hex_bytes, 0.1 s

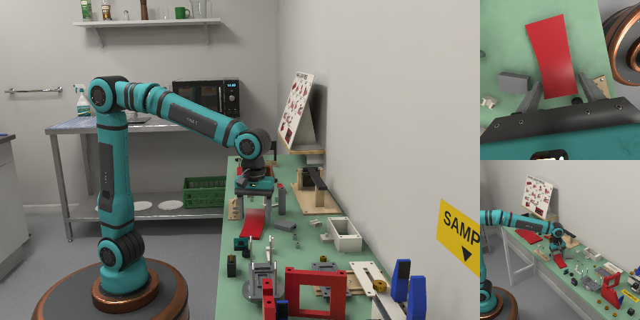R 33 461 1044, 0 100 0, -98 0 22, 71. Camera 490, -1 26 96, 100 3 0

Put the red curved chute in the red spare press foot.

800800800800800800B7D
